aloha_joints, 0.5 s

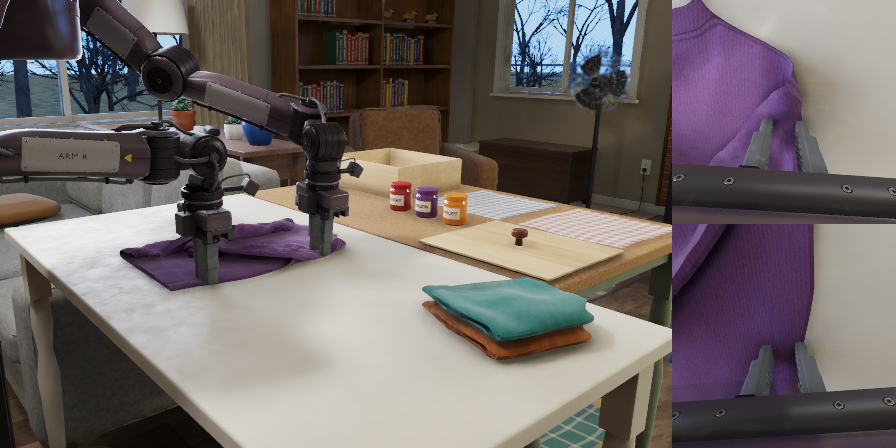R joints -21 7 -24 109 4 -87 -1, 310 -101 14, -1 3 -100, 36 -93 -3, 23. L joints 43 -9 -33 33 -49 -72 98, 539 -7 16, -2 6 -100, 36 -93 -7, 23. Torso joints 808. Base. Camera 223 -1118 367, 29 92 -26, 95 -30 0
[0.750, -0.166, -0.583, 0.582, -0.847, -1.255, 1.717, 0.21, -0.358, 0.122, -0.416, 1.895, 0.078, -1.510, -0.017, 0.21, 0.808, 0.000, 0.000, 0.000]

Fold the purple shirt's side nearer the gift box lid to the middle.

[0.728, -0.145, -0.580, 0.619, -0.867, -1.261, 1.734, 0.15, -0.348, 0.131, -0.442, 1.885, 0.086, -1.513, 0.002, 0.20, 0.807, 0.000, 0.000, 0.000]
